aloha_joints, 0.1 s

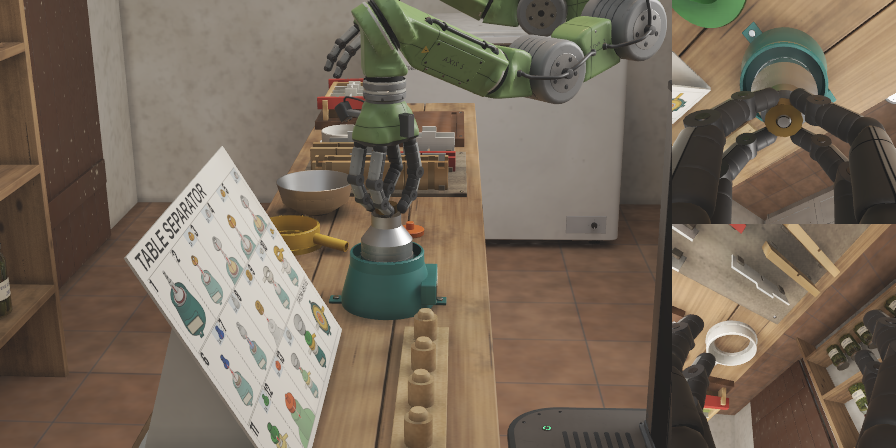R joints 10 -27 90 53 139 120 89, 541 -278 204, 34 -6 -94, 73 65 22, 126, tips 18 -71 146, 18 71 147, -18 71 147, -18 -71 147. L joints 37 3 59 53 116 152 129, 453 481 152, 0 0 -100, -65 -76 0, 8, tips 18 12 147, 18 -12 147, -18 -13 147, -18 14 147. Torso joints 740. Base. Camera 382 1898 594, 10 -94 -32, -100 -9 -3
[0.652, 0.050, 1.026, 0.926, 2.033, 2.657, 2.245, 0.06, 0.018, 0.012, 0.147, 0.018, -0.012, 0.147, -0.018, -0.013, 0.147, -0.018, 0.014, 0.147, 0.174, -0.463, 1.576, 0.932, 2.431, 2.089, 1.558, 1.00, 0.018, -0.071, 0.146, 0.018, 0.071, 0.147, -0.018, 0.071, 0.147, -0.018, -0.071, 0.147, 0.740, 0.000, 0.000, 0.000]

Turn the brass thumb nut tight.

[0.652, 0.039, 1.060, 0.891, 2.056, 2.630, 2.077, 0.00, 0.018, -0.001, 0.141, 0.018, 0.006, 0.138, -0.018, 0.005, 0.138, -0.018, -0.005, 0.138, 0.175, -0.463, 1.576, 0.932, 2.431, 2.089, 1.558, 1.00, 0.018, -0.071, 0.147, 0.018, 0.071, 0.147, -0.018, 0.071, 0.147, -0.018, -0.071, 0.147, 0.740, 0.000, 0.000, 0.000]
